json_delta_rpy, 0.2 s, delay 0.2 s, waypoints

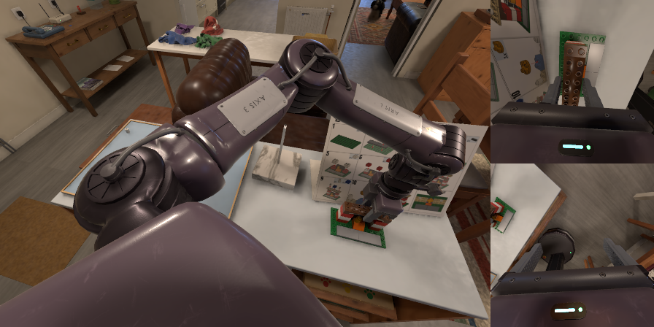R 471 -304 352, 3 -1 -100, -10 -100 1, 110. L 551 68 82, 0 0 -100, -78 -62 0, 37. Base. Head 54 50. Camera 102 60 635, 37 52 -77, 81 -59 0

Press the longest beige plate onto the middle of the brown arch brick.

{"right": {"position": {"x": -0.3, "y": 0.4, "z": 0.2}, "rotation": {"roll": 0.0, "pitch": 0.2, "yaw": 0.1}}, "left": {"position": {"x": -18.6, "y": 29.3, "z": 32.2}, "rotation": {"roll": 0.1, "pitch": -0.3, "yaw": -0.2}, "grip": 0.37}, "base": {"forward": -0.4, "left": 0.4, "turn_left": 0.0}, "head": {"pan": -0.1, "tilt": 0.0}}
